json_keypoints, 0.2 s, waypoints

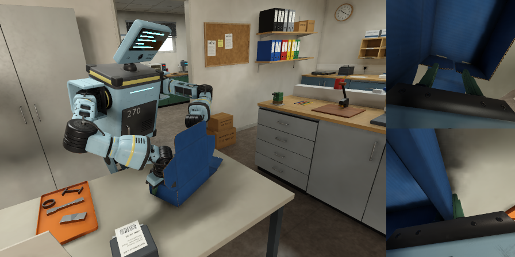R 405 -243 30, -37 1 -93, -3 -100 0, 10. L 472 2 88, 3 -1 -100, -100 1 -3, 58. Base. Camera 989 -764 607, -53 77 -35, 83 55 -5
{"right": {"points": [449.8, -244.1, 141.3, 405.7, -227.9, 29.9, 404.9, -258.4, 29.9]}, "left": {"points": [468.0, 3.1, 207.7, 432.6, 3.0, 86.6, 510.4, 2.0, 88.9]}, "base": [0.0, 0.0, 0.000]}

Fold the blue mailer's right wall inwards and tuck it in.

{"right": {"points": [455.6, -246.6, 122.3, 400.7, -231.4, 15.8, 399.8, -259.5, 15.9]}, "left": {"points": [466.6, 3.5, 194.7, 428.2, 4.0, 74.4, 507.3, 3.1, 75.1]}, "base": [-0.1, 0.0, 0.000]}
